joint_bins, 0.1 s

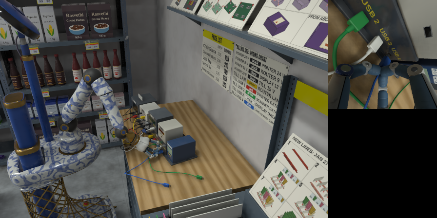R joints 25 28 -22 130 130 38 -96, 490 -299 882, 74 -23 -64, 15 -87 48, 1, tips 0 -11 134, 5 1 132, -7 5 135. Torso joints 478. Base. Camera 6 -1402 1790, 38 80 -46, 90 -44 -2

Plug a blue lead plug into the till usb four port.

128 128 128 127 128 128 128 0 128 128 128 128 128 128 128 128 128 128 128 128 128
